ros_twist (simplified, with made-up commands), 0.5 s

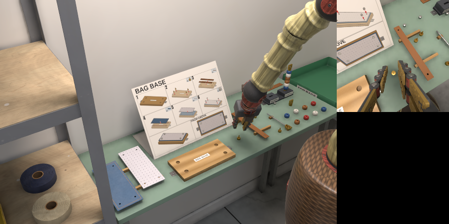R 472 -181 81, 30 -38 -88, -78 -62 0, 26. Base. Camera 42 965 975, 47 -68 -57, -84 -54 -4

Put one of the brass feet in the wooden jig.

twist: {linear: {x: -0.002, y: -0.001, z: -0.028}, angular: {x: 0.00, y: 0.00, z: 0.00}}
gripper: {position: 0.014}
cmd_vel: {linear: {x: 0.000, y: 0.000}, angular: {z: 0.000}}
